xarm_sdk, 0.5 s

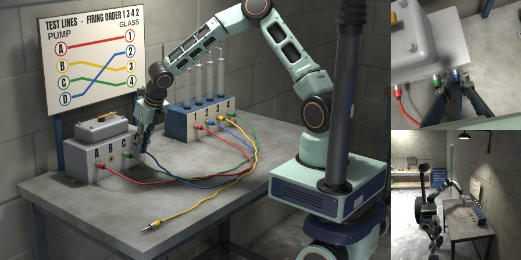R 607 164 935, 36 0 -93, -1 -100 0, 17. Base. Camera -641 1307 1627, 62 -70 -35, -75 -66 0
arm.set_servo_cartesian([607.1, 163.5, 934.9, -179.9, -21.2, -0.4])
arm.set_gripper_position(104)
base.move(0.0, 0.0, 0.0)

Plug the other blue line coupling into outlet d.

arm.set_servo_cartesian([606.8, 163.5, 935.7, -179.9, -21.8, -0.4])
arm.set_gripper_position(198)
base.move(0.2, 0.0, 0.0)
